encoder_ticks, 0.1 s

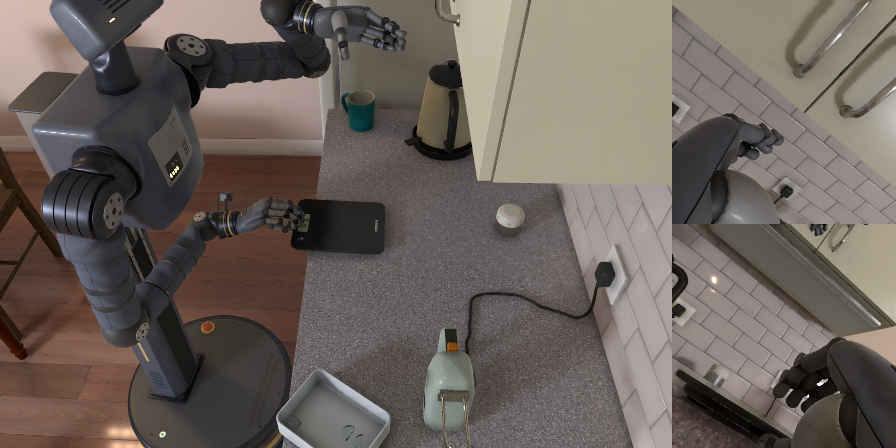R joints -5 7 -79 99 -105 -71 92, 320 105 36, 89 11 -44, 43 6 90, 32, tips 15 22 124, 21 70 125, 4 69 125, -12 70 122, -27 72 109. L joints 63 43 -21 139 39 -89 124, 496 149 486, 61 -77 -19, -79 -61 -5, 96, tips 15 12 123, 21 -106 124, 4 -106 125, -13 -107 122, -28 -104 102. Torso joints 777. Camera 641 -809 1014, -16 68 -72, 98 20 -4
1988,2122,1152,3176,852,1237,3093,32,15,22,124,21,70,125,4,69,125,-12,70,122,-27,72,109,2767,2541,1808,3629,2495,1034,3462,96,15,12,123,21,-106,124,4,-106,125,-13,-107,122,-28,-104,102,777

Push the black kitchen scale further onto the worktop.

1984,2109,1194,3219,945,1292,3021,28,15,26,124,21,69,125,4,70,125,-12,70,122,-27,72,109,2766,2540,1808,3629,2495,1035,3461,96,15,12,123,21,-106,124,4,-106,125,-13,-107,122,-28,-104,102,777
